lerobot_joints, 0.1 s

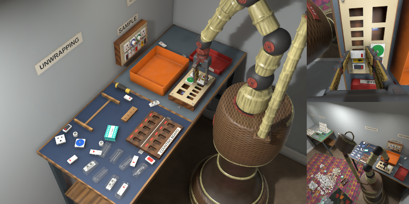R joints 34 -6 46 117 -2 26 79, 313 -195 89, -5 1 -100, 94 -35 -5, 47. Torso joints 253. Base. Camera 248 1228 1474, 16 -64 -75, -97 -24 0
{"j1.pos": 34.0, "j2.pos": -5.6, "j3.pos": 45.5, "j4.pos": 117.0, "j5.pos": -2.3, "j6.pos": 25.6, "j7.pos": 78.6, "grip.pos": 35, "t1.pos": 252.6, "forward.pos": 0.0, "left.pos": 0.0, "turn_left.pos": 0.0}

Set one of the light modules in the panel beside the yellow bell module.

{"j1.pos": 30.7, "j2.pos": -5.9, "j3.pos": 46.5, "j4.pos": 116.7, "j5.pos": -11.1, "j6.pos": 25.5, "j7.pos": 90.1, "grip.pos": 29, "t1.pos": 252.6, "forward.pos": 0.1, "left.pos": -0.2, "turn_left.pos": 0.0}
